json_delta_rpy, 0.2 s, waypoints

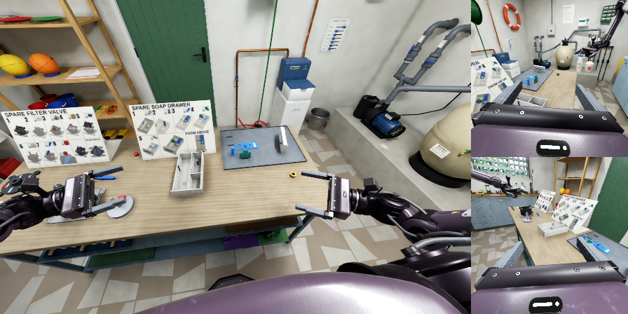R 342 -273 254, 55 81 -19, 83 -54 14, 110. L 455 278 281, 27 -96 -7, -96 -26 -11, 110. Base. Camera 131 -15 687, 66 -13 -74, -20 -98 0

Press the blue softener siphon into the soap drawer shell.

{"right": {"position": {"x": -0.5, "y": -0.9, "z": -0.1}, "rotation": {"roll": 0.0, "pitch": -0.1, "yaw": 0.0}}, "left": {"position": {"x": -0.3, "y": -1.0, "z": 0.3}, "rotation": {"roll": 0.0, "pitch": -0.1, "yaw": 0.0}}, "base": {"forward": 10.4, "left": -16.2, "turn_left": 6.3}}
